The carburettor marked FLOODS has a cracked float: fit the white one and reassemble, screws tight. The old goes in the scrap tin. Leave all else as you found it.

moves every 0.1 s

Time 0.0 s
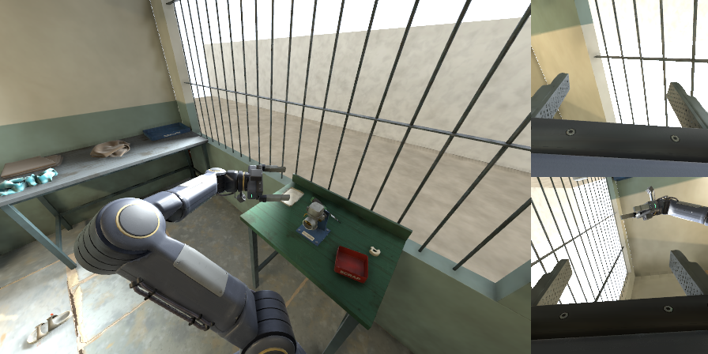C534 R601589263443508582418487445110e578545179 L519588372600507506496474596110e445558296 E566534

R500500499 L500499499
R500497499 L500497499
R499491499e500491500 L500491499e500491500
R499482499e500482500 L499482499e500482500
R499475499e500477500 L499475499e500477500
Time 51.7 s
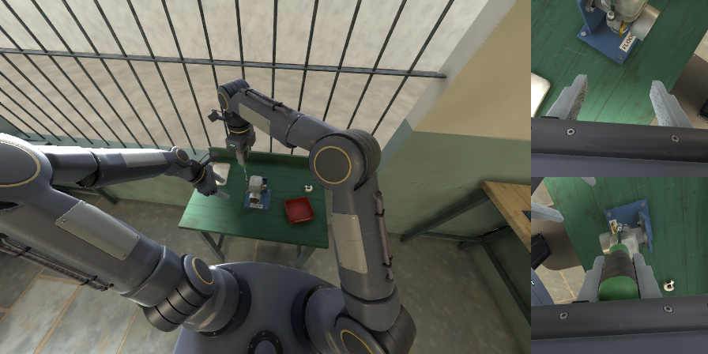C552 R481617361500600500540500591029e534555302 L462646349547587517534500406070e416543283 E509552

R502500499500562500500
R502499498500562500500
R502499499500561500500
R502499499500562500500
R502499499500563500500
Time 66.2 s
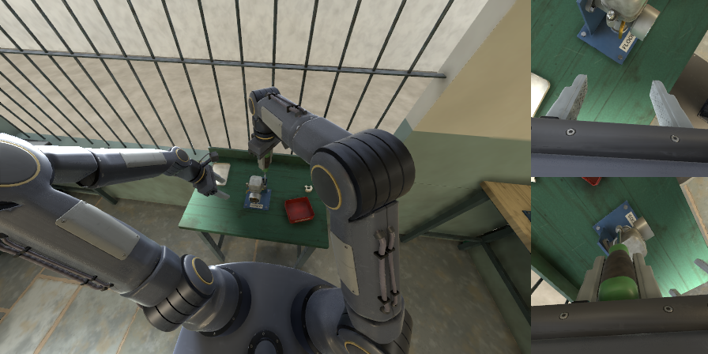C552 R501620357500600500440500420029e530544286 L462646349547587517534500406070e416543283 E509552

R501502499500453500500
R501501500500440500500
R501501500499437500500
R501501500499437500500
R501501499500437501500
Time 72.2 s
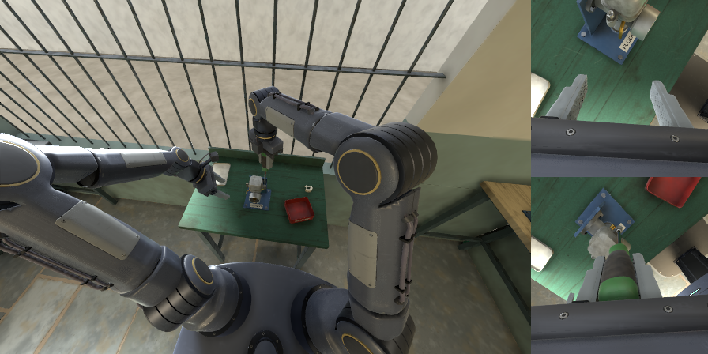C552 R501619358500600501574500433029e540544291 L462646349547587517534500406070e416543283 E509552

R501501499499438500500
R500501499499437500500
R500501498499436500500
R500501498499438500500
R501501498499438500500
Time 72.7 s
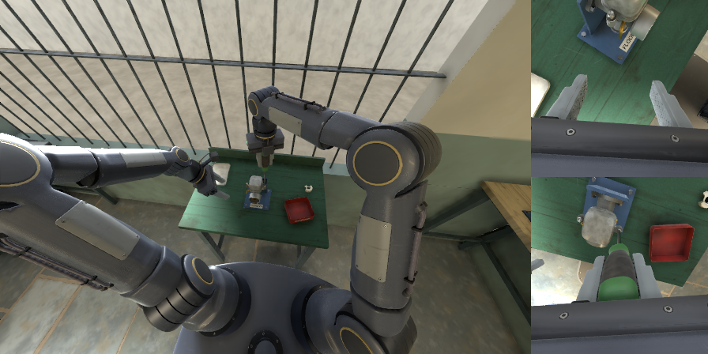C552 R501619358500600501593500536029e546546295 L462646349547587517534500406070e416543283 E509552

R501501498499436500500
R501501498499438500500
R501501497499438499500
R501501497500438499500
R501501497500437499500
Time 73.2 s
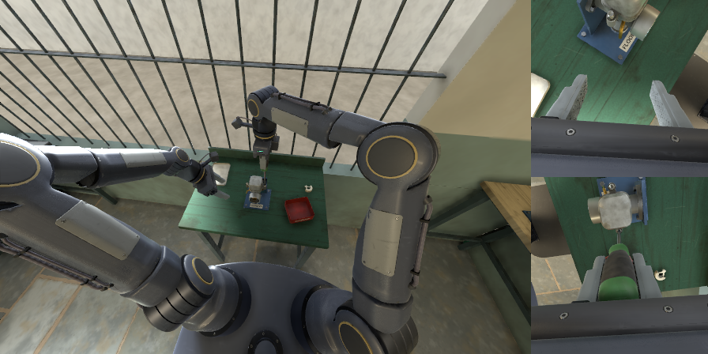C552 R500619358499600501510499600029e552549299 L462646349547587517534500406070e416543283 E509552

R502501498499438499500e512510512
R502501498499438499500
R502501498500437499500
R502500497500441499500
R502496498500463500500
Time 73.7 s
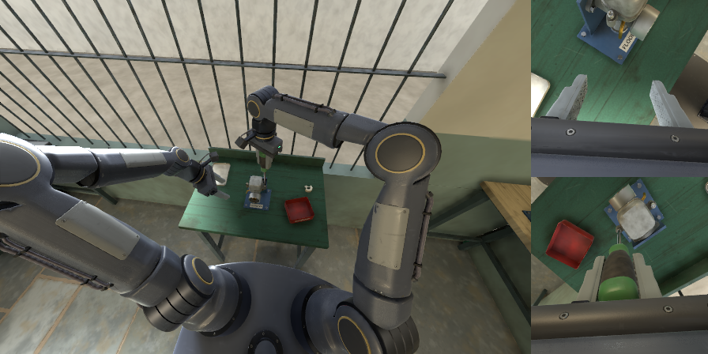C552 R500619358500600500419500559029e557553304 L462646349547587517534500406070e416543283 E509552

R502492499500488500500
R502491499500521500500
R500495499500546500500
R500498499500560500500
R501499500500562500500
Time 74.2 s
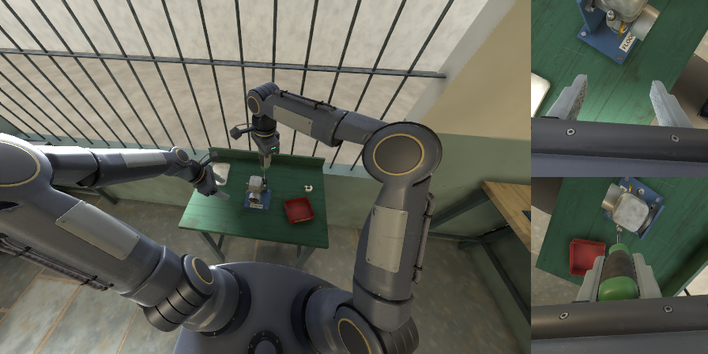C552 R500617358500600500466500594029e555551302 L461646349547587517534500406070e416543283 E509552

R502499500500562500500
R502499500500561500500
R501499499500561500500
R501499499500563500500
R502499499500563500500
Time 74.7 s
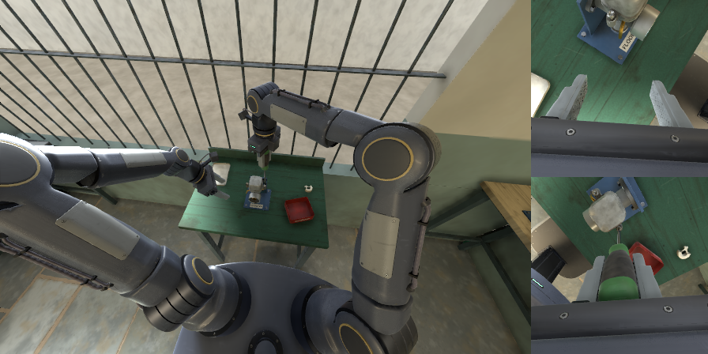C552 R500617358500600500568500573029e550548298 L462646349547587517534500406070e416543283 E509552

R502499499500563500500
R502499499500561500500
R502499498500562500500
R502499498500562500500
R501499498500563500500
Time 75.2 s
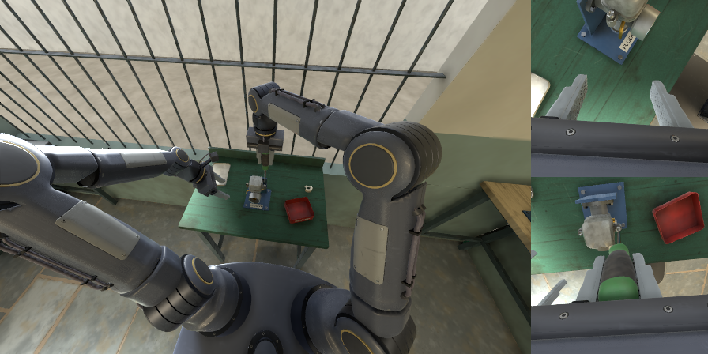C552 R501617358500600500596500473029e544545294 L462646349547587517534500406070e416543283 E509552

R501500498500563500500
R501500498500561500500
R502499498500562500500
R501499498500562500500
R501499498501561500500
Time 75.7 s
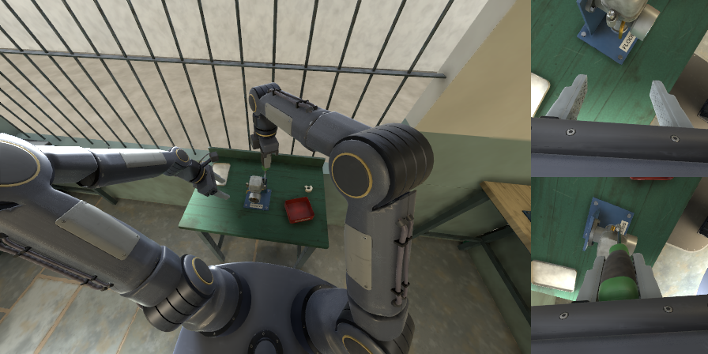C552 R501617358500600500520500402029e538544290 L462646349547587517534500406070e416543283 E509552

R500499498501562500500
R500499498500563500500
R500499498500559500500
R501499498500537500500
R501499498500515500500
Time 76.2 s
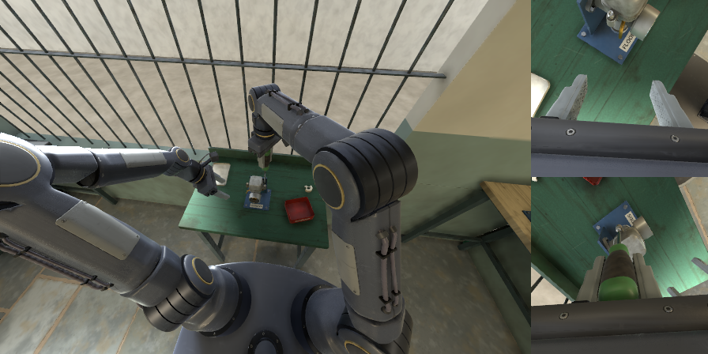C552 R501617357500600500437500422029e531544286 L462646349547587517534500406070e416543283 E509552

hold
hold
R500504499
R500508499500496500500
R501507499500476500500
R502502499500454500500
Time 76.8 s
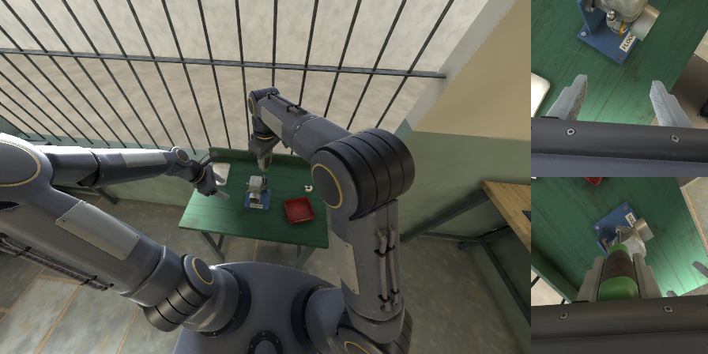C552 R501619357501600500447500415029e531544287 L462646349547587517534500406070e416543283 E509552

R502501499500441501500
R502501500500438501500
R501501500500437501500
R501501499500438500500
R501501499500437500500
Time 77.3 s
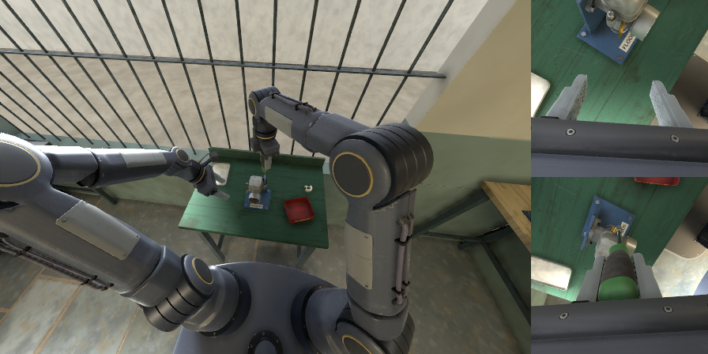C552 R501619358501600501548500412029e539544290 L462646349547587517534500406070e416543283 E509552

R501501499499437501500
R501501499499436501500
R500501499499438500500
R500501498499436500500
R500501498499436500500
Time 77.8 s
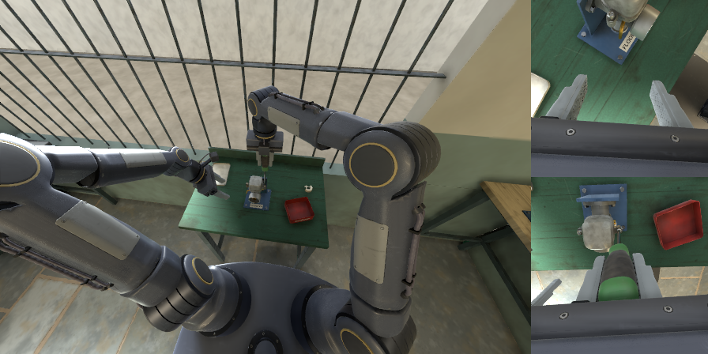C552 R501619358500600501600500504029e545546295 L462646349547587517534500406070e416543283 E509552

R501501498499437500500
R501501498499437500500
R501501498499437500500
R501501498499437499500
R501501498499437499500e512510512
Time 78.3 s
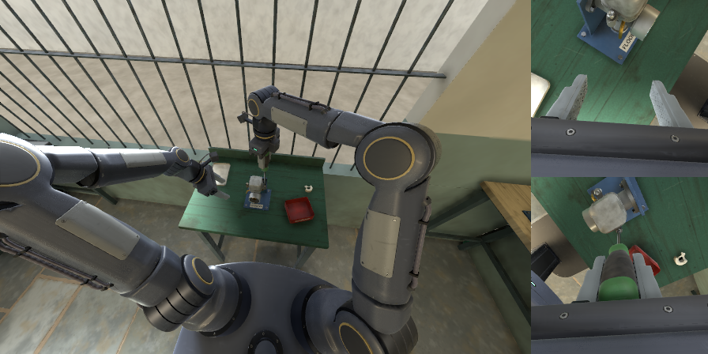C552 R500619358500600501543499590029e551549299 L462646349547587517534500406070e416543283 E509552

R501501497499436499500
R502501497499437500500
R502501497500436500500
R502501497500437499500
R502500498500440499500
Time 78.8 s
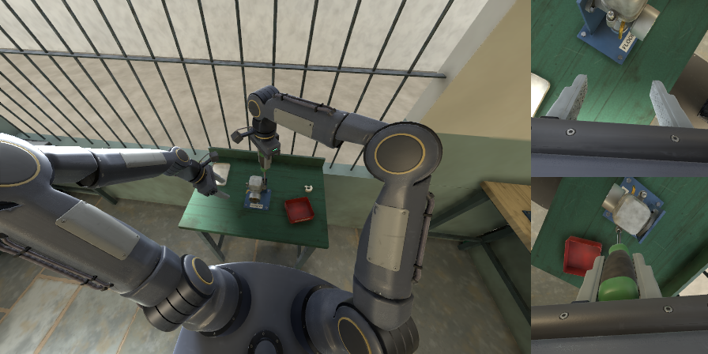C552 R500619358499600501448499585029e557552303 L462646349547587517534500406070e416543283 E509552

R502496499500461499500
R502492499500487500500
R502492499500522500500
R501495499500547500500
R501498500500560500500
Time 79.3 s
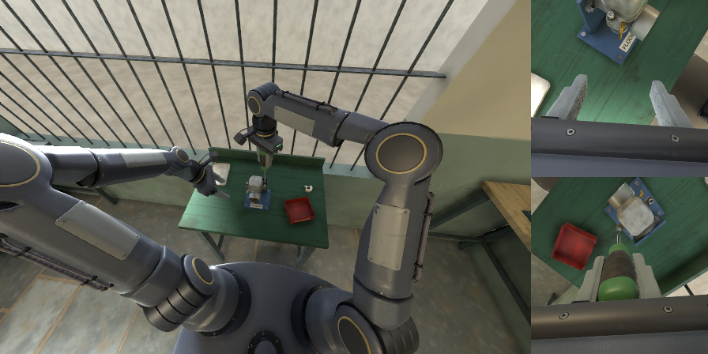C552 R500617358500600500437500578029e557552303 L461646349547587517534500406070e416543283 E509552

R501499500500562500500
R501499499500563500500
R501499499500561500500
R501499499500563500500
R502499500500563500500
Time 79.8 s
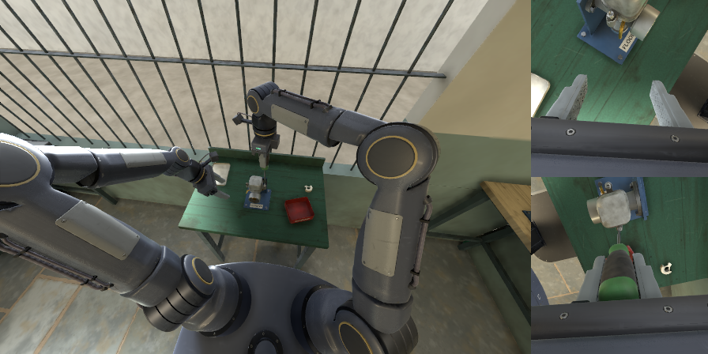C552 R500617358500600500541500591029e551549299 L462646349547587517534500406070e416543283 E509552

R502499499500561500500
R502499499500562500500
R502499498500562500500
R502499498500562500500
R501499498500563500500
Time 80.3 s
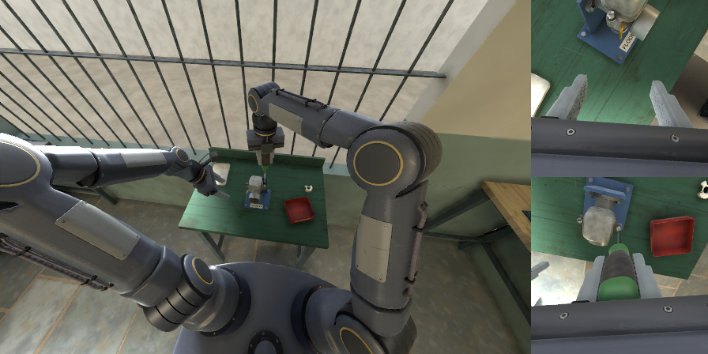C552 R501617358500600500600500506029e546546295 L462646349547587517534500406070e416543283 E509552

R501499498500562500500
R501499498500562500500
R501499498500561500500
R501499498500561500500e491498494
R501499498501563500500
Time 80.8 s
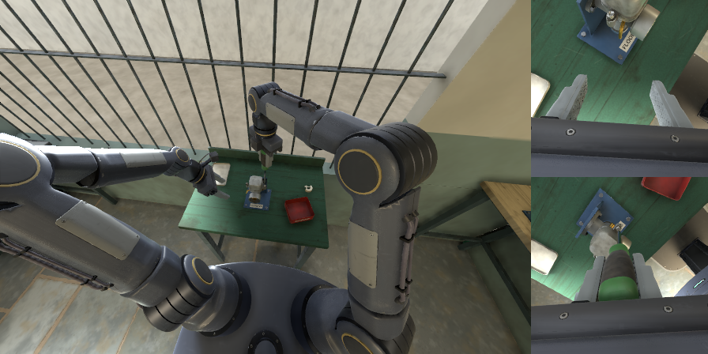C552 R501617358500600500551500414029e540544291 L462646349547587517534500406070e416543283 E509552

R501499498501563500500
R500499498500562500500
R500499498500562500500
R500499498500557500500
R500499498500537500500
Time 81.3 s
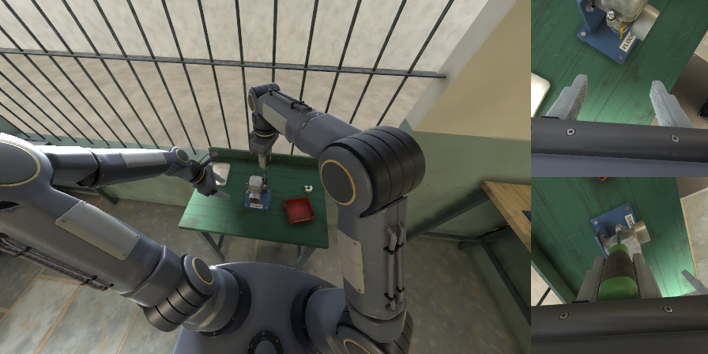C552 R501617357500600500448500415029e533544287 L462646349547587517534500406070e416543283 E509552

R501499499500516500500
hold
hold
R501505499
R501509499500496500500
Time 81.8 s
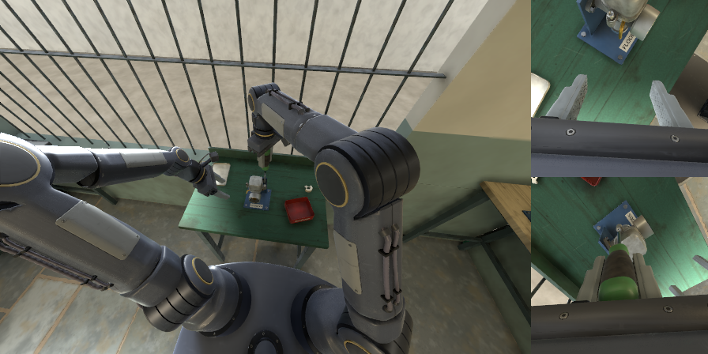C552 R501618358500600500437500423029e532544287 L462646349547587517534500406070e416543283 E509552

R501508498500476500500
R502502499500453501500
R502501499500440501500
R502501499500438500500
R501501499500437500500
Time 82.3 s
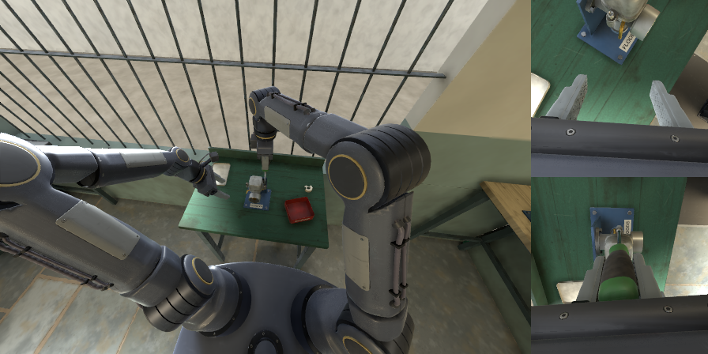C552 R501619358500600501508500400029e537544289 L462646349547587517534500406070e416543283 E509552

R501501499500438500500
R501501499499438500500
R501501499499436500500
R501501499499438500500
R501501499499436500500
